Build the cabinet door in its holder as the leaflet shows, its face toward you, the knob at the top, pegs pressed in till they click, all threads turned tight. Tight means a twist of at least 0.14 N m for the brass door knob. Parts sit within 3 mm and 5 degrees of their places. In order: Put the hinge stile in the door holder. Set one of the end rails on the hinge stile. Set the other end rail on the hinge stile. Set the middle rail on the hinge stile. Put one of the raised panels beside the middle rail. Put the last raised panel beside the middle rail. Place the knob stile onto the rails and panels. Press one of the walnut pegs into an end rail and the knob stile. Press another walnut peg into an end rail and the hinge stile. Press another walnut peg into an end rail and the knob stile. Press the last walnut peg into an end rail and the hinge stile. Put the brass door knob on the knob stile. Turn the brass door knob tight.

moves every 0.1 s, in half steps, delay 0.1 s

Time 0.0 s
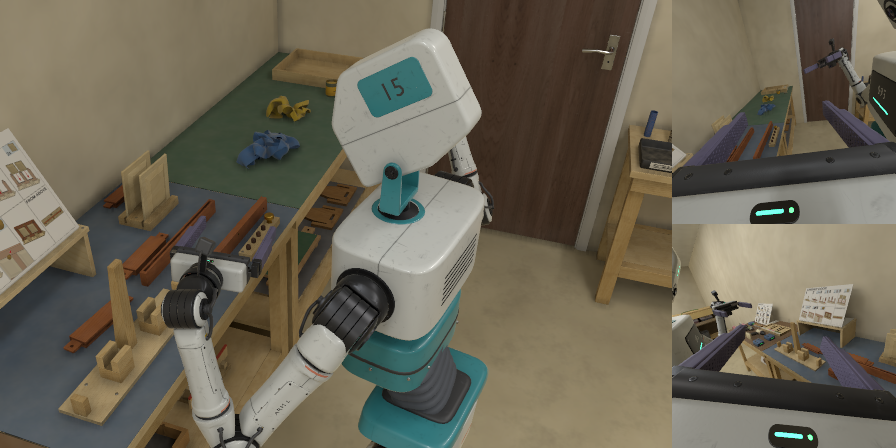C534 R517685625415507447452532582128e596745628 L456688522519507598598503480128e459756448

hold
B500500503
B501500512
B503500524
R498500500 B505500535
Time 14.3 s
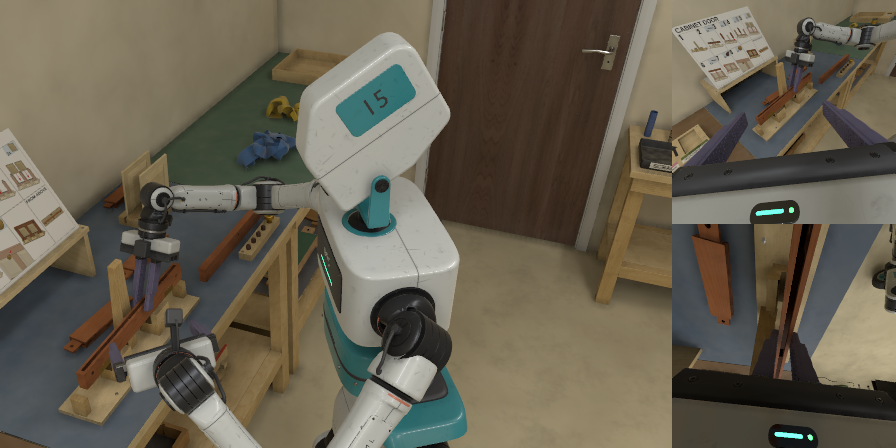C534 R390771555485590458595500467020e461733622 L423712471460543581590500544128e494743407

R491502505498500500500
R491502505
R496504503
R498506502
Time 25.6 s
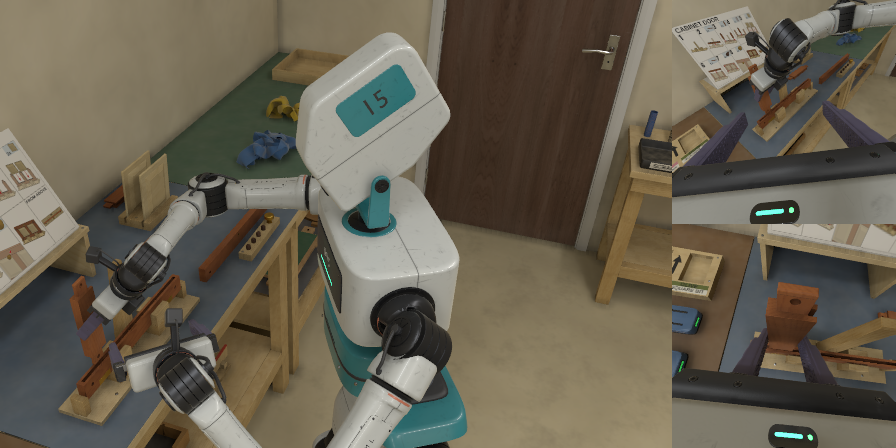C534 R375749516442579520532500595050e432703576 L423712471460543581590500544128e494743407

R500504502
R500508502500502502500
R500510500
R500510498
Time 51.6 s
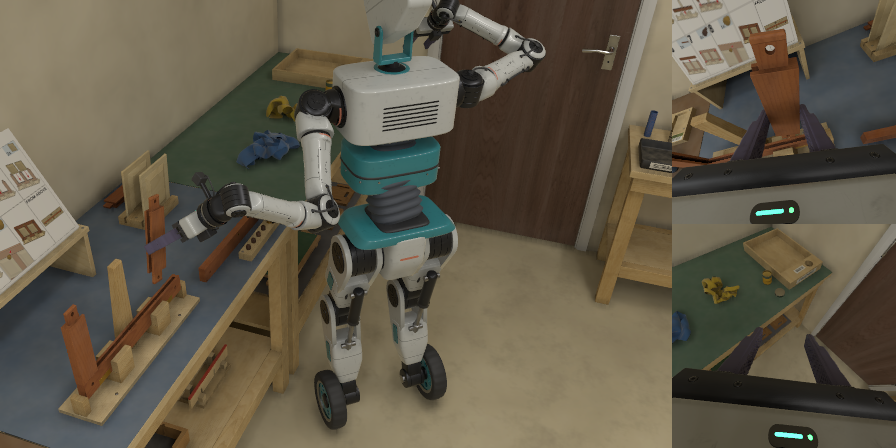C534 R574707835474572565593501536072e658691776 L396744581422560520536517592050e494741615

L502526496525494497500
L500522500516496498500
L498512500
hold
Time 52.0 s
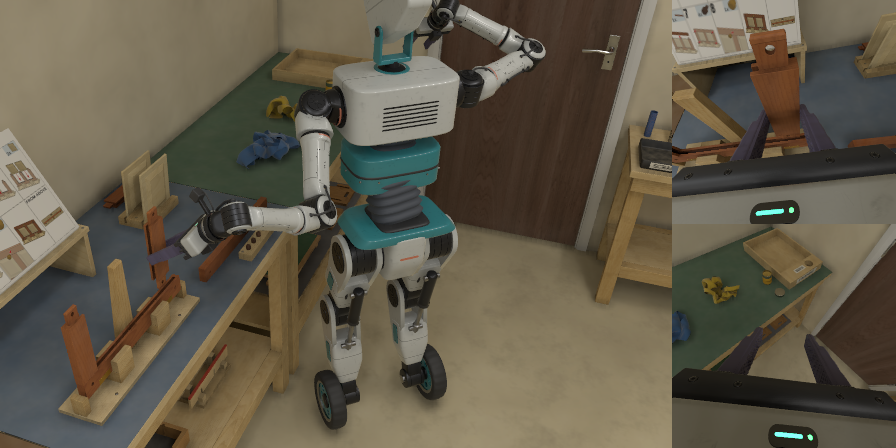C534 R574707835474572565593500536072e658691776 L397749580423558526532500595050e492741615

L500500500500500498500
hold
hold
hold
L500504500500500502500
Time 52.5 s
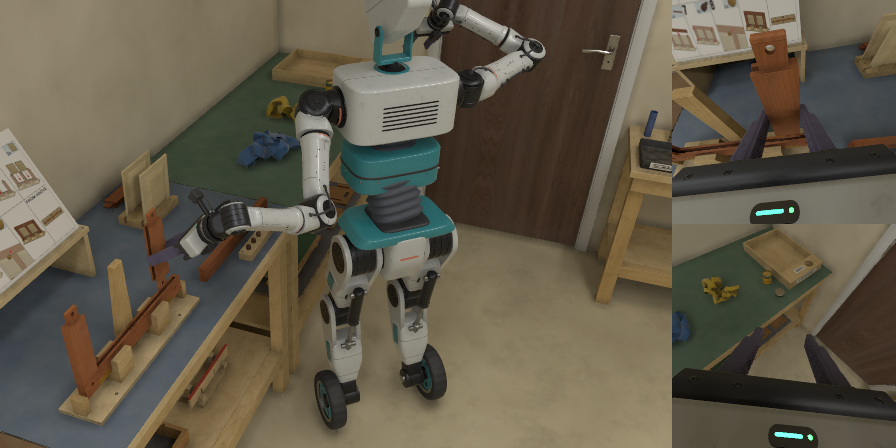C534 R574707835474572565593500536072e658691776 L396749580423558526532500595050e492741615

L500508500
L500510500502500500500
L500510500
L500510502
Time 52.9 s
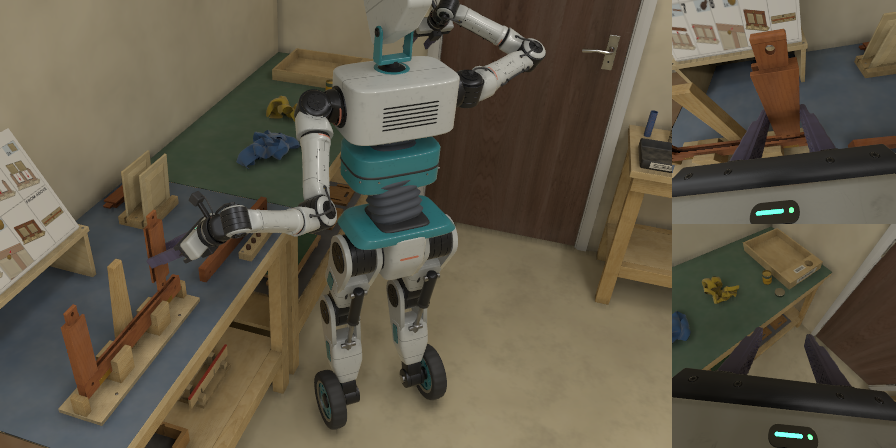C534 R574707835474572565593500536072e658691776 L396751580423558527532499595050e492742616

L500512500
L502512500
L502510500
L502506504
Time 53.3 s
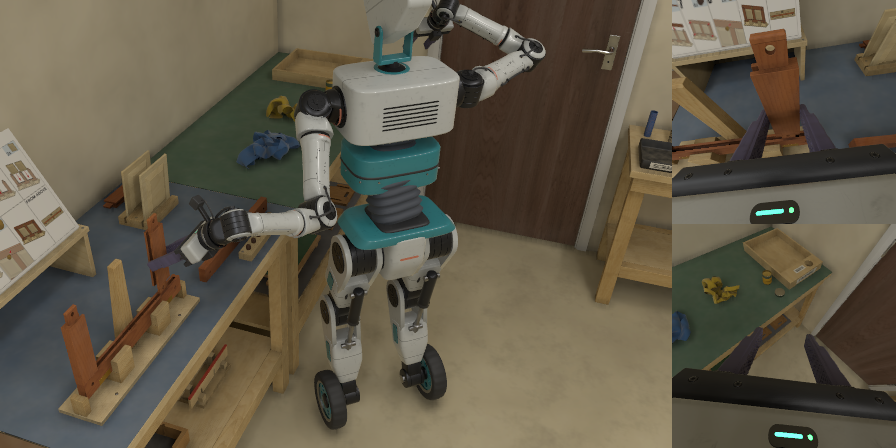C534 R574707835474572565593500536072e658691776 L396754580423558527532499595050e492742616

L503502508
L505498511
L503498510
L503500510
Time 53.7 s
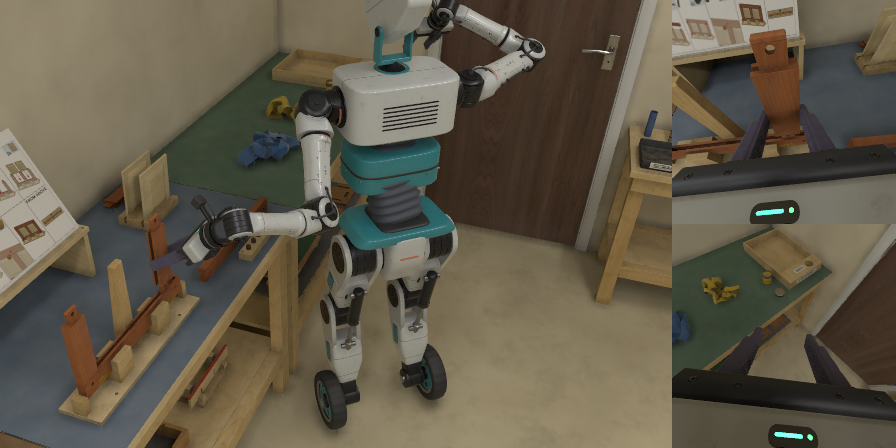C534 R574707835474572565593500536072e658691776 L397754582423558527532499595050e494744617

L503498510
L505498511e499510508
L505500511e499510508
L503500510
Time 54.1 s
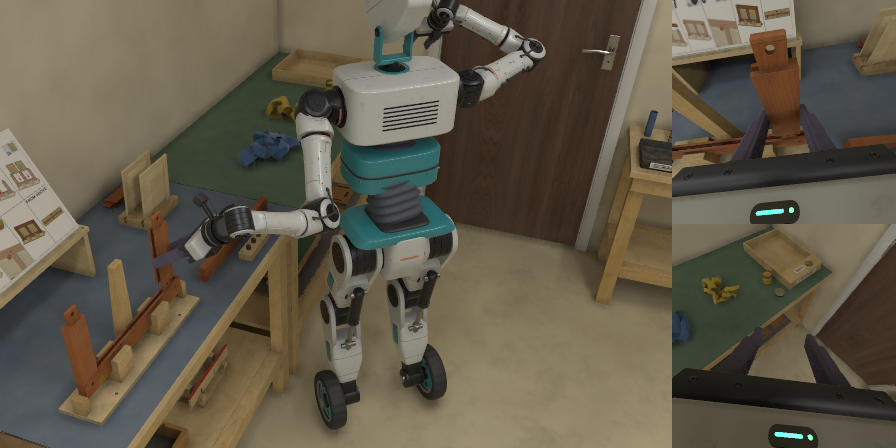C534 R574707835474572565593500536072e658691776 L398754584423558527532499595050e494745619

L503500510
L505500511
L505500511
L503498510
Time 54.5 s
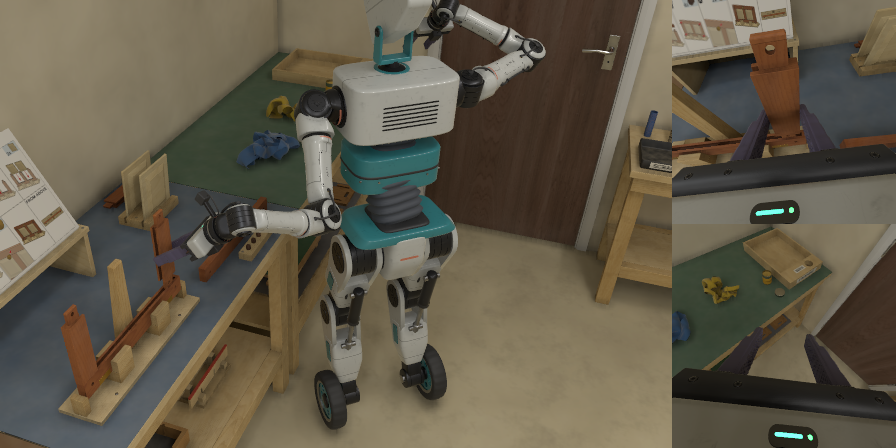C534 R574707835474572565593500536072e658691776 L399754587423558527532499595050e495747620

L503498508
L505500509
L505500511
L503502508
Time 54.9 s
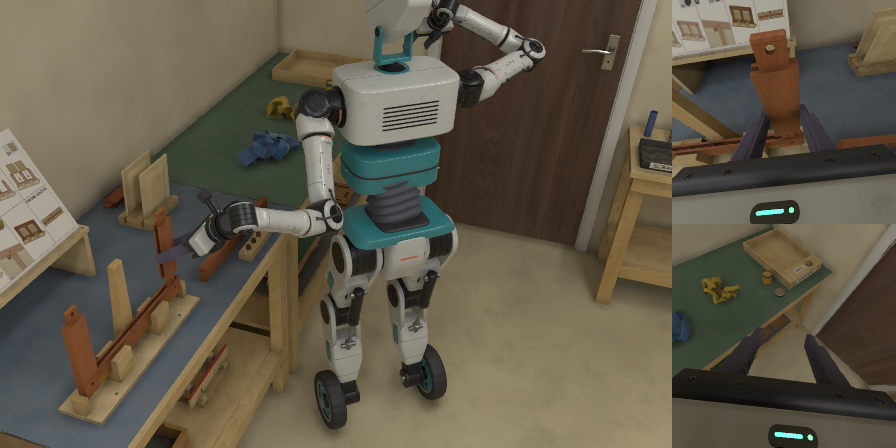C534 R574707835474572565593500536072e658691776 L399754589423558527532499595050e497748621

L501504506
L500506504
L500510500
L500512500
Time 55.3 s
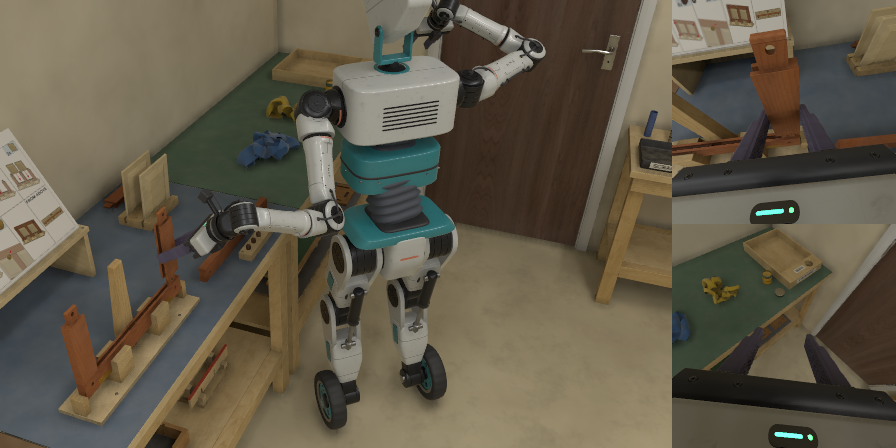C534 R574707835474572565593500536072e658691776 L400755590423558527532499595050e497749622

L500510500
L500510500
L500510500
L500510500
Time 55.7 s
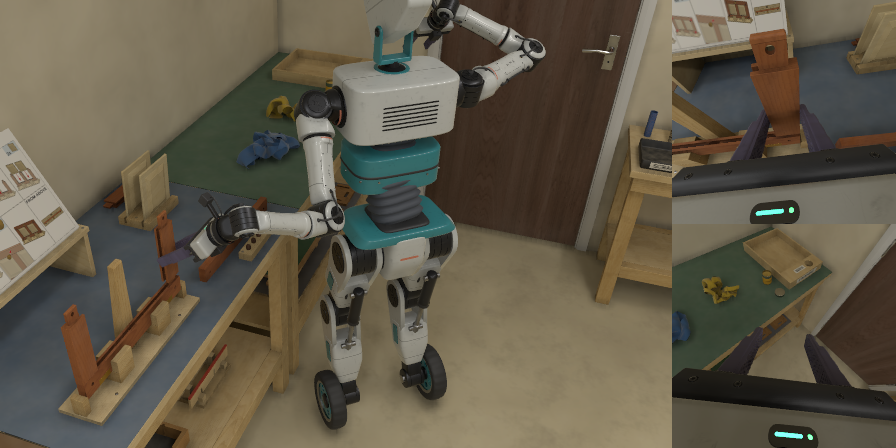C534 R574707835474572565593500536072e658691776 L400758590423558527532499595050e497750622

L500510500
L502510500
L502510500
L500506500
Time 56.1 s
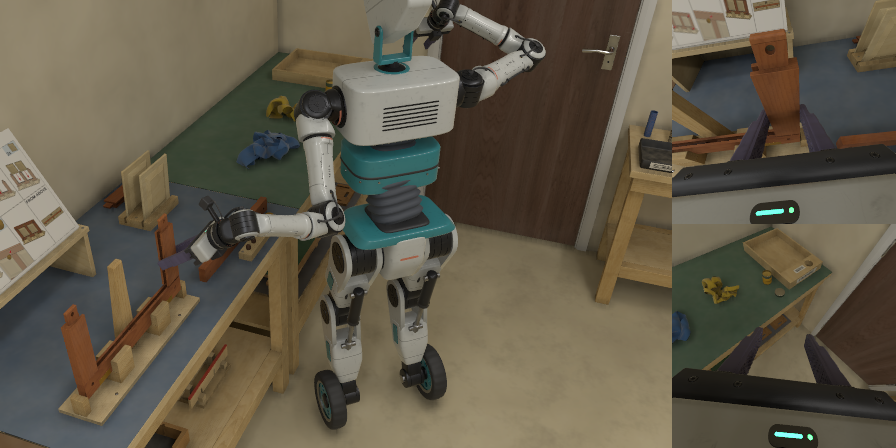C534 R574707835474572565593500536072e658691776 L400760590423558527532499595050e498750623

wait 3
L500498500500500500522
hold
L500500500
hold
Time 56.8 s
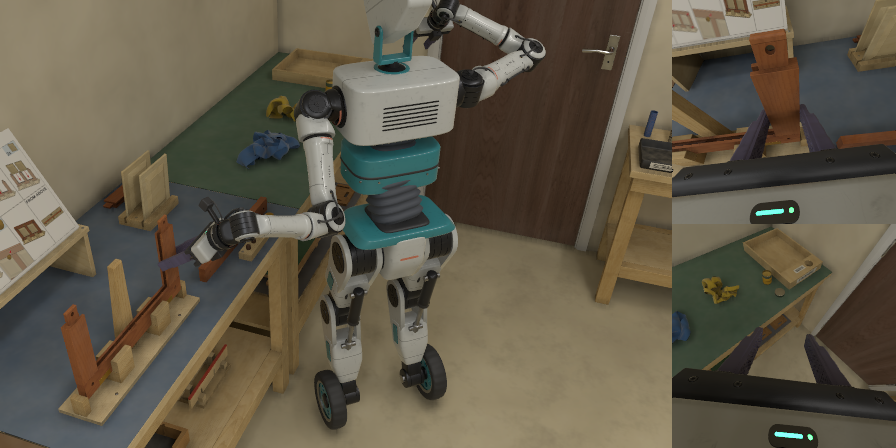C534 R574707835474572565593500536072e658691776 L400761590423558527532499595050e498751623

hold
hold
hold
hold
L515490496
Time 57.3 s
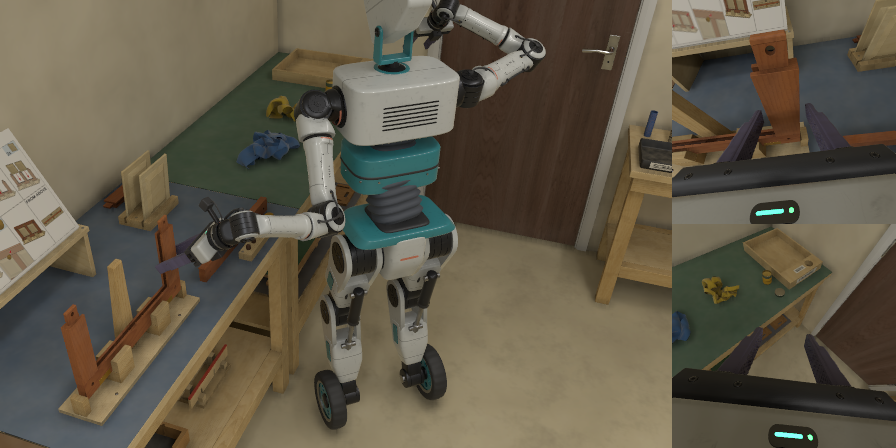C534 R574707835474572565593500536072e658691776 L400761590423558527532499595072e498751623

L529480489
L544470485500502500500e517488492
L558466485502504498500e522482488
L580480487509512493500e539462478
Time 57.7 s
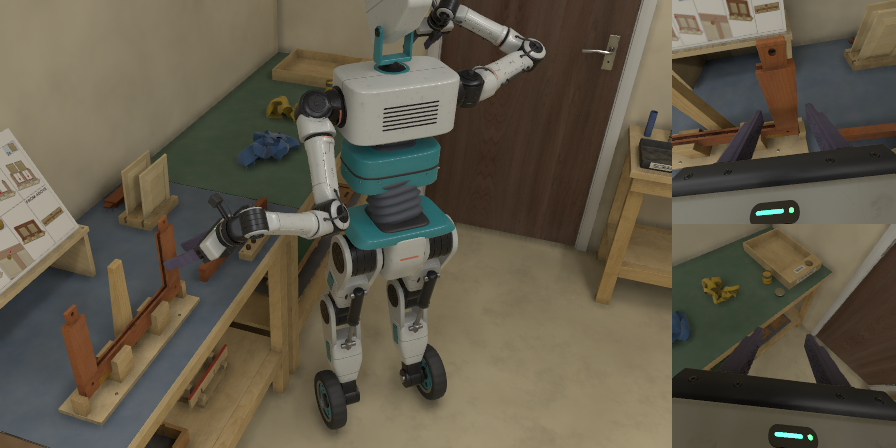C534 R574707835474572565593500536072e658691776 L407756587423558527533499594072e501749622

L595496499514520488500e545448473
L580518536516528484500e534466486
L553538575516532482500e527484497
L527550598512530483500e519504510
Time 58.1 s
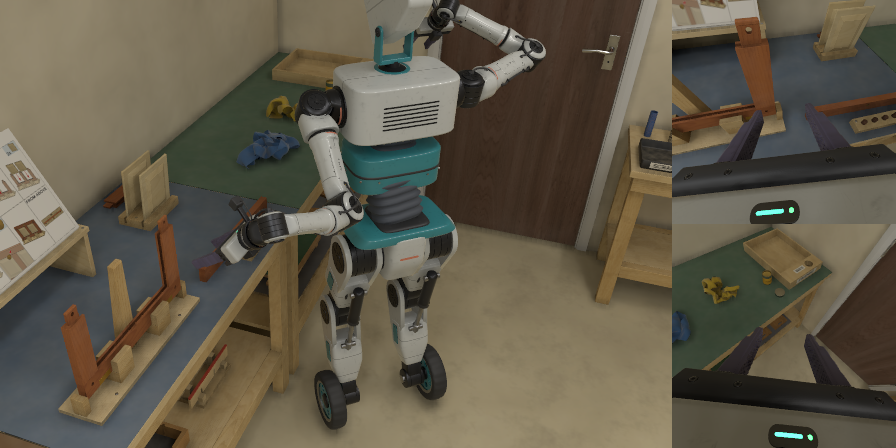C534 R574707835474572565593500536072e658691776 L426758595438561548550484585072e511741619

L508550602510526487500e508522519
L498548604507524491500e499532524
L492546604505522493500e499536528
L490544604505518493500e497534528
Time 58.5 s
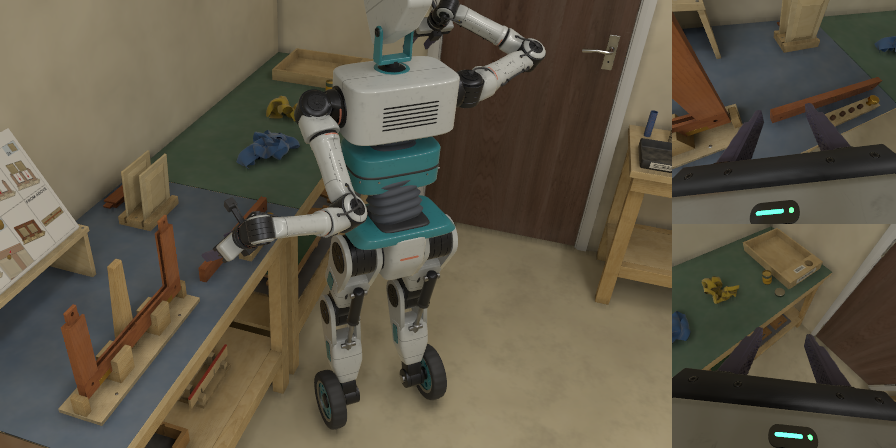C534 R574707835474572565593500536072e658691776 L426768615451563560561476575072e512745623

L490542602505518495500e496534530
L490536602502518496500e494532530
L490530604502518496500e491528527
L491518608502520496500e493514511
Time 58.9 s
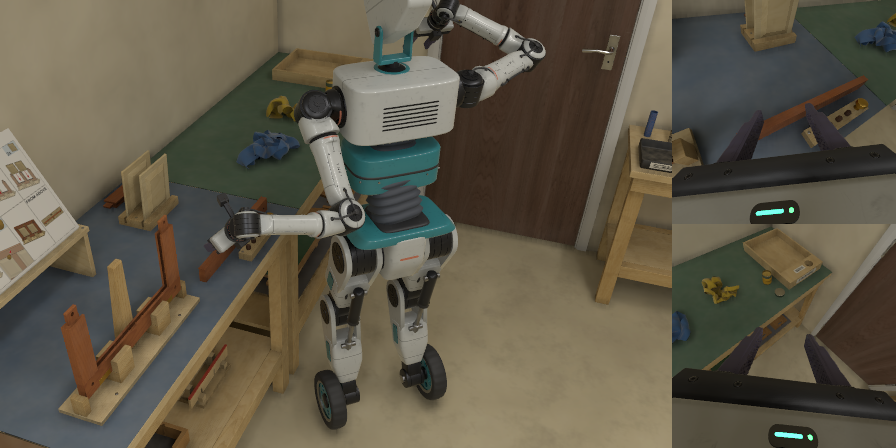C534 R574707835474572565593500536072e658691776 L424776638462563568570471566072e511752629

L493508610500524496500e492500497
L493502610500524496500
L491498608500524496500
L491498608500524498500
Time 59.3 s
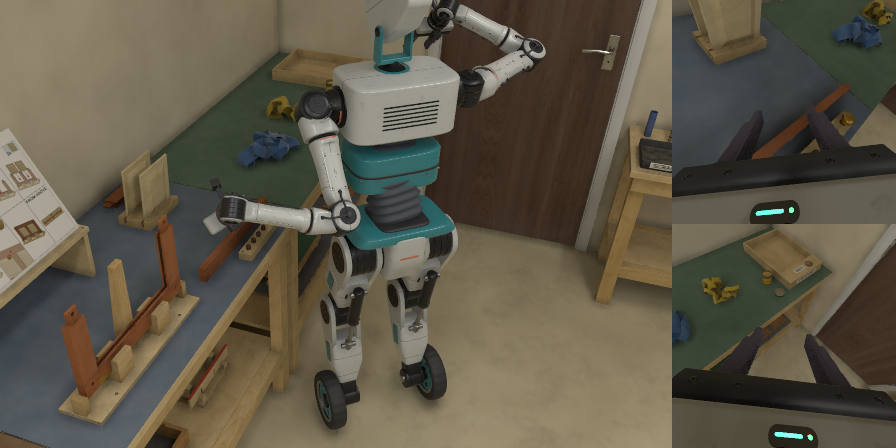C534 R574707835474572565593500536072e658691776 L422778662477564573579469552072e509755631

L491496608498524500500
L491496608498524502500e444522511
L489494607496524502500e436522513
L487494607496524502500e426518511
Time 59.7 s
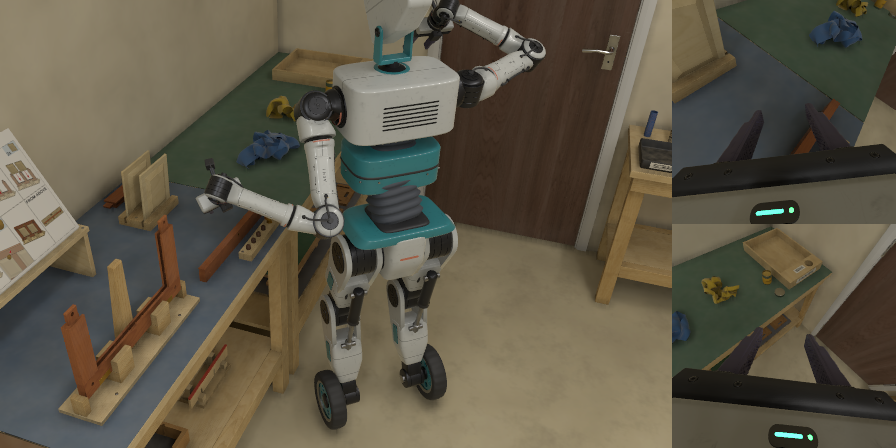C534 R574707835474572565593500536072e658691776 L420778686491565575588469537072e498759632

L485494605496526503500e418512514
L486494603494526503500e411508520
L484494603491526505500e402504525
L480494602491526507500
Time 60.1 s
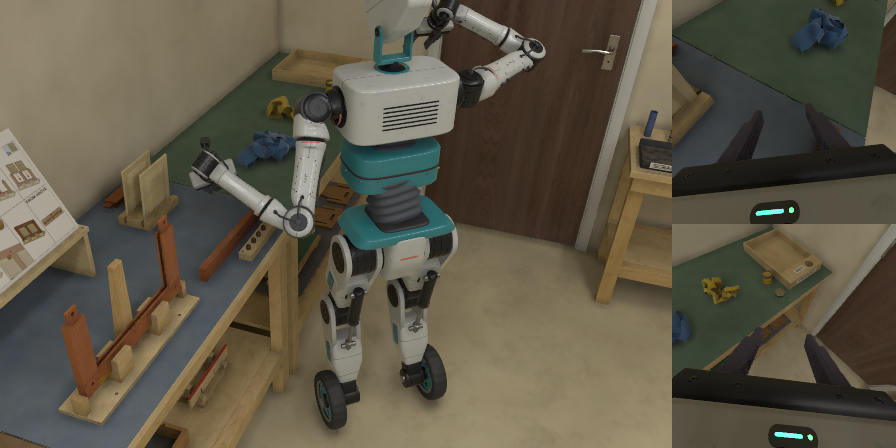C534 R574707835474572565593500536072e658691776 L417776713506570571595473518072e474762637

L476494602491526509500
L470496599489528511500
L466500599486528512500
L458502596484530516500e385458565
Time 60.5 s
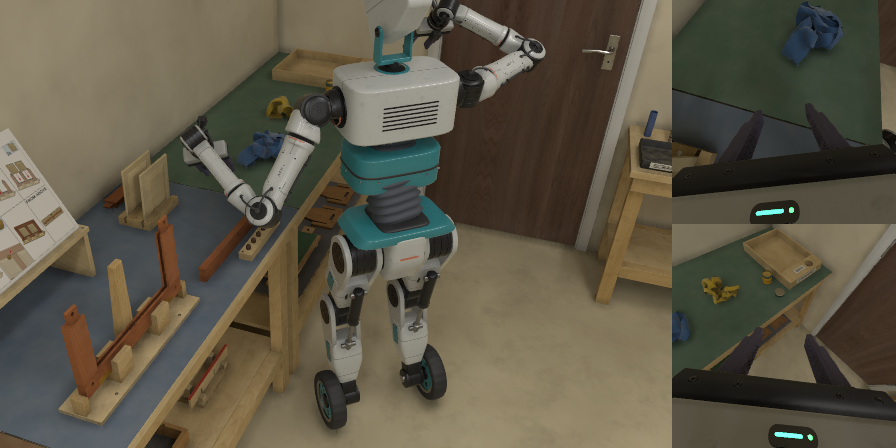C534 R574707835474572565593500536072e658691776 L411776732515576563598480501072e455759643

L449504589482530518500e391446574
L438508579480528520500e398434578
L429512570477528521500e414430582
L419514553475526525500e431434586
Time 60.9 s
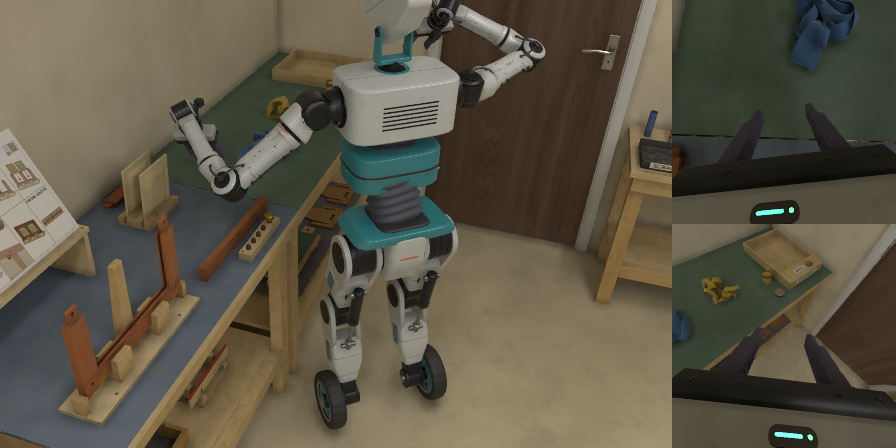C534 R574707835474572565593500536072e658691776 L400777751517587546598491481072e430747659

L411514540475522527500e453446589
L403514521475520527500e469458587
L397512502475520527500e479462578
L400502474475516525500e484464552
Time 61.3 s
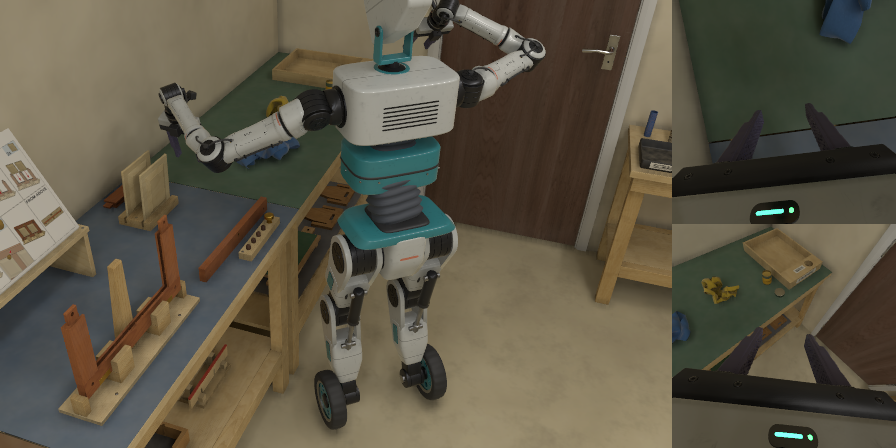C534 R574707835474572565593500536072e658691776 L380780758505597525593504464072e419734679

L406488446477512521500e485462520
L408484431479510522500e488468503
L408486427477508521500
L410494429475506523500
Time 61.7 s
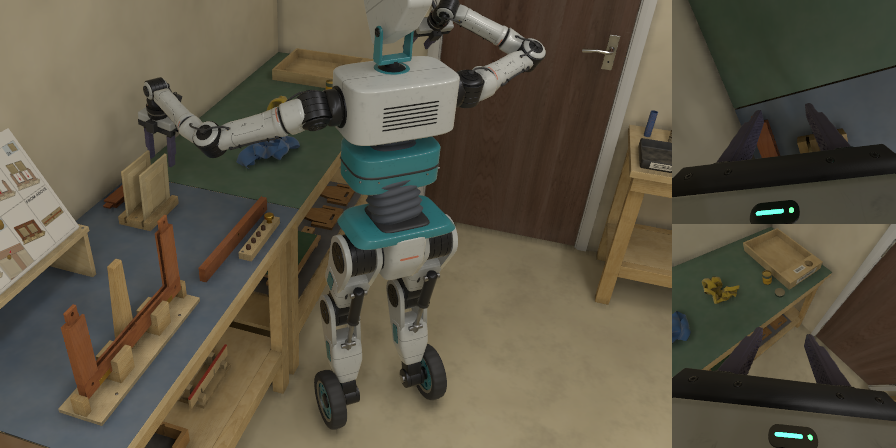C534 R574707834474572565593500536072e658691776 L359778746491599508588512454072e415726686

L411502433473506523500
L422512442473504523500
L437522456473502523500
L457528471476502519500
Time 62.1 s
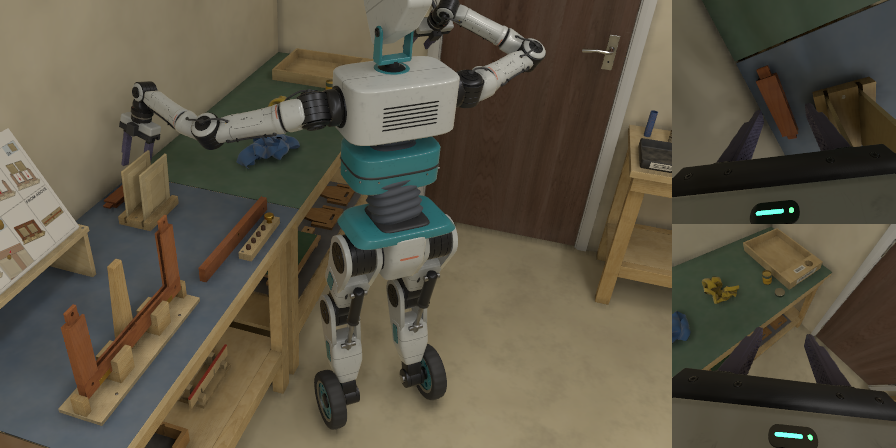C534 R574707835474572565593500536072e658691776 L339780731473595486584516448072e414721691

L476526485482502514500
L489518495491500509500
L496508500495500505500
hold
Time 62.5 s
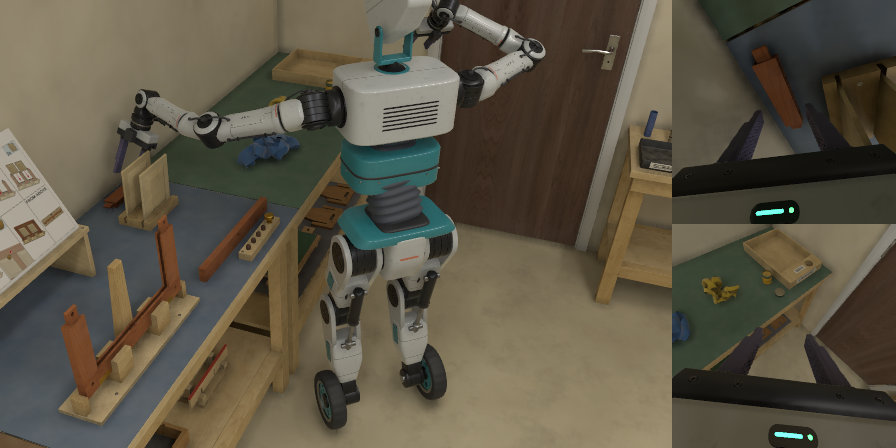C534 R574707835474572565593500536072e658691776 L335784728466591478582518446072e415722694

L502500502500500500500
L502500500500500500492
L498508500
L494518497
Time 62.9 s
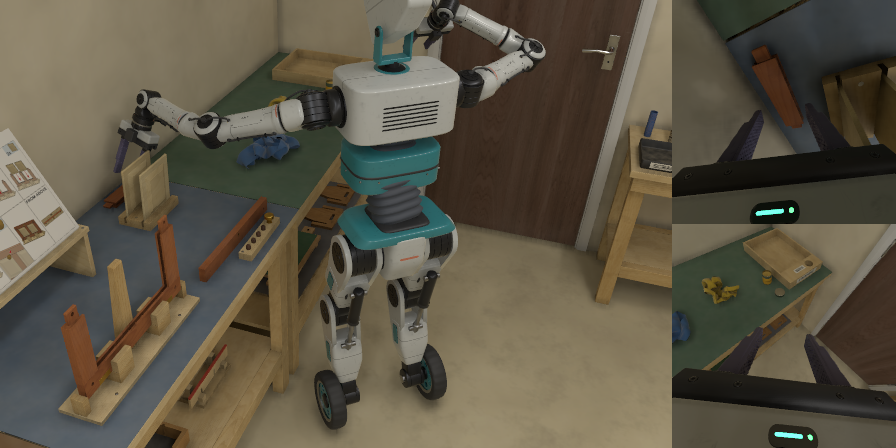C534 R574707835474572565593500536072e658691776 L335784728465591477582518446072e415722694

L492528497502500498500
L489538495
L487540492
L487536492
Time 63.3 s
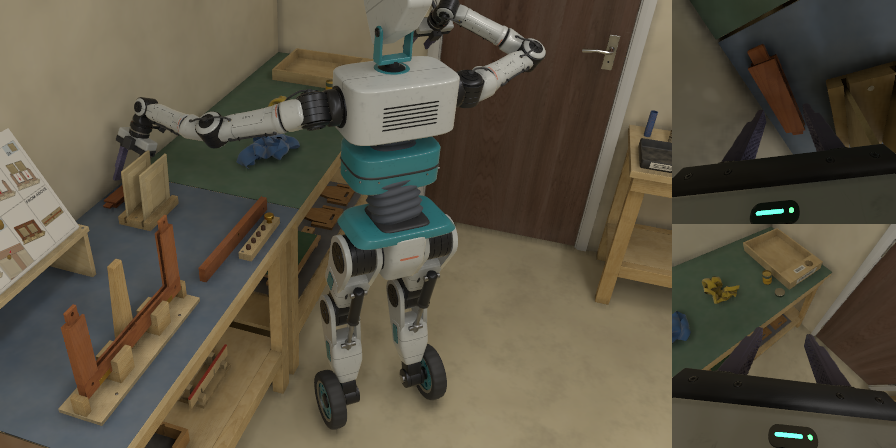C534 R574707835474572565593500536072e658691776 L333791727466592478582518446064e416723696

L491528495500500500500
L493518495
L494510497
hold
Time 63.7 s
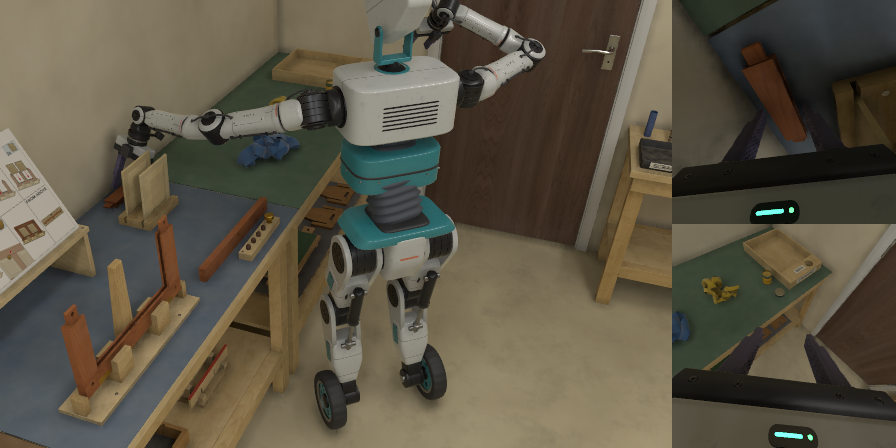C534 R574707835474572565593500536072e658691776 L331796726466592478582517446064e417723701

L500500500
hold
L500500500500500500460
L500500500500500500460
L500500500500500500460
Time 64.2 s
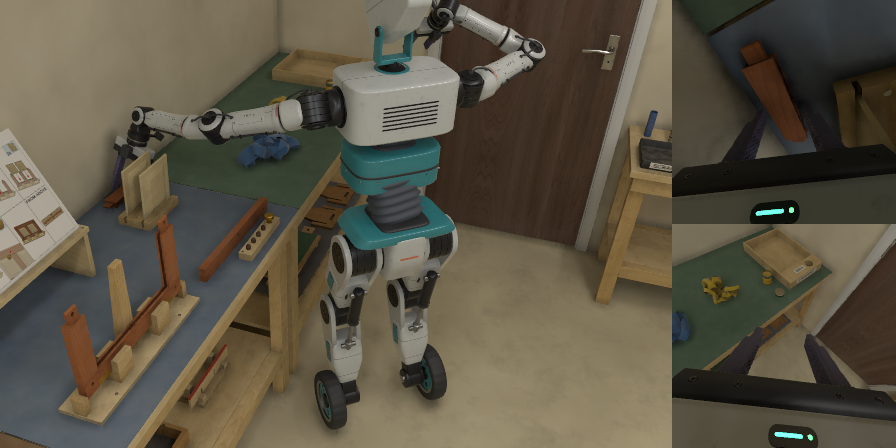C534 R574707835474572565593500536072e658691776 L331796726466592478582518446064e417723701

hold
hold
L500500500498500500490
L500500500500500500490
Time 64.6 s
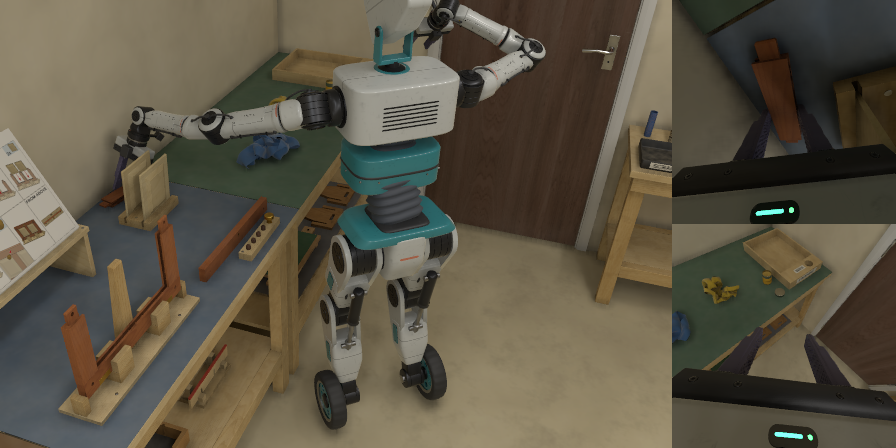C534 R574707835474572565593500536072e658691776 L331796726466591478582518446045e417723701

L500500500500500500490
hold
hold
hold
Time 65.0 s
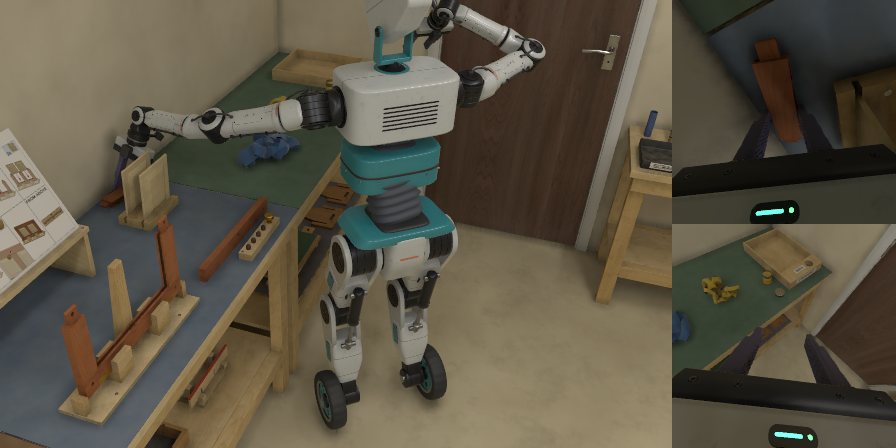C534 R574707835474572565593500536072e658691776 L331796726466591478582517446045e417723702

hold
L500484502
L502466504504500500500
L510452513512498503500e486498432
L523446527519498506500
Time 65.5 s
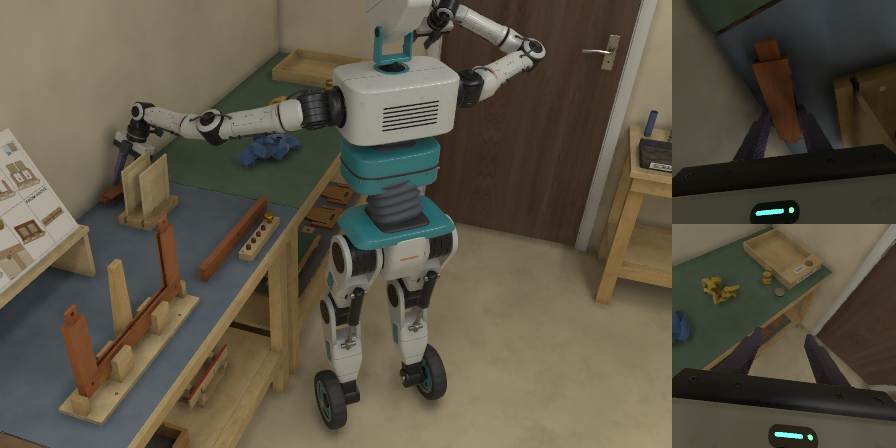C534 R574707835474572565593500536072e658691776 L331791727465592480582519447045e416722699

L538446549523500507500
L548446570528500505500
L550452587526498503500
L549458593524498501500
